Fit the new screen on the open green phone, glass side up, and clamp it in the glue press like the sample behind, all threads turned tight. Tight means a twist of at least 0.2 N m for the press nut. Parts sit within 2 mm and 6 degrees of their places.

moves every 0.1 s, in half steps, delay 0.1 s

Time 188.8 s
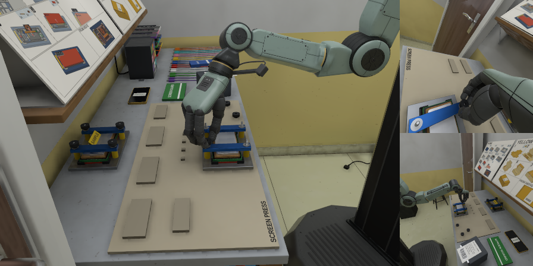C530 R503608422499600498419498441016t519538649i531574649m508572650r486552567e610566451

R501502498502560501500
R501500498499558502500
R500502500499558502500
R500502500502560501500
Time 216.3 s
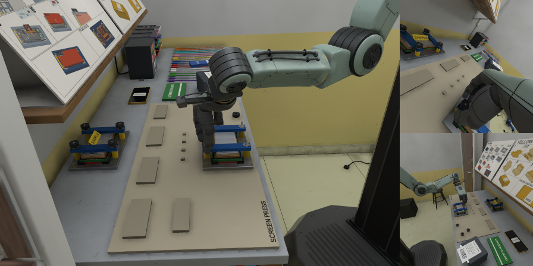C530 R502609421500600501466499594036t527526649i527582650m505581650r486552567e593558433

R502500501499426502500
R503500499499420502500
R503500499499422502500
R502500501499426502500
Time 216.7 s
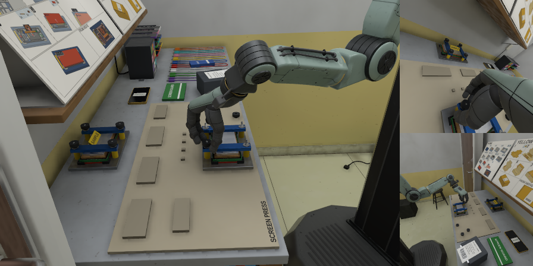C530 R503609421499600501420499560036t527526649i527582650m505581650r486552567e608565442

R502500501499430502500
R502500501499434502500
R501500503499456502500
R501500503499484502500
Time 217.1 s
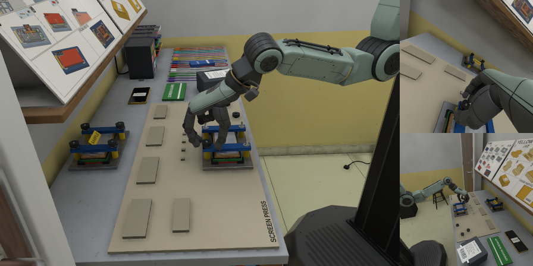C530 R503609421498600501402498518036t527526649i527582650m505581650r486552567e615567447

R500500500
Rt500499500
Rt501499500i500497500m500497500
Rt502504500i501493500m499492501
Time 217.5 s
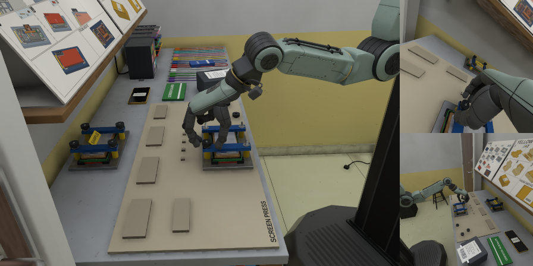C530 R503609421498600500401498517036t527526649i527582650m505580650r486552567e615567447

Rt502514501i501493500
Rt501514501i501493500m500492501
Rt500511501i500493500m501490499
Rt499505500i499493500
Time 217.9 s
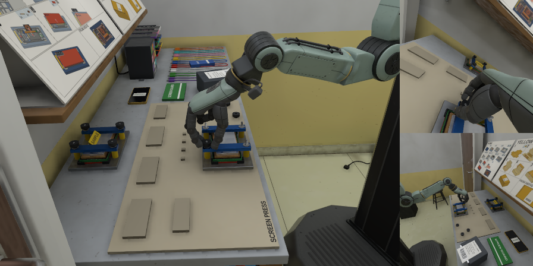C530 R503609421498600500401498517017t528538650i528575650m505573652r486552567e615567447

Ri499493500m501489497
Rt498503499i499493499
Ri500493499
Ri500492499
Rt499505499
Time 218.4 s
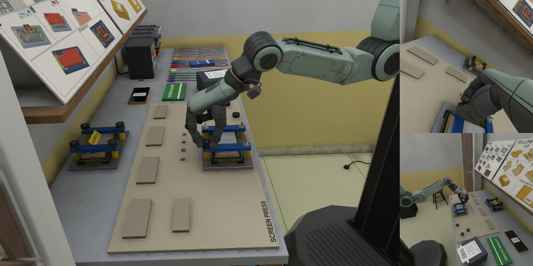C530 R502609421497600500401497517014t528537651i527571651m505570652r486552567e615567447

hold
Ri499493498
hold
R506504500501504498500
R506504500499510497500
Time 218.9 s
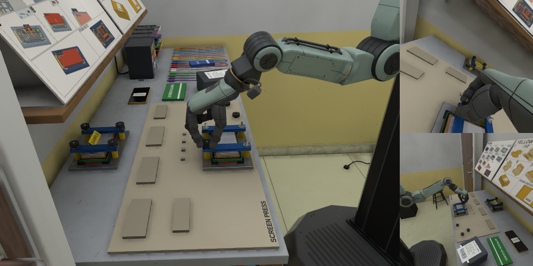C530 R502609421497600500402497517014t528537651i527570652m505569652r486552567e615567447

R506504500499522497500
R506504500501536498500
R507504498501550498500
R506506500501560498500
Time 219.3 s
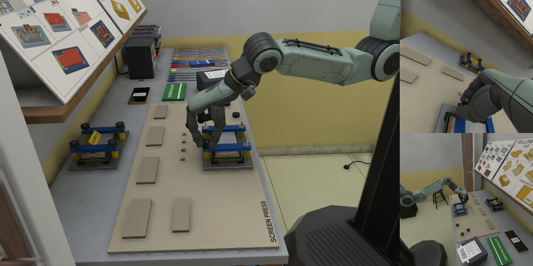C530 R502609421497600500406498533015t526536651i528569652m505570653r486552567e613566446

R506506500501564496500
R506504500501566496500t502505499
R508504502501566496500t502503500
R510504503501566496500t503502500i499498500
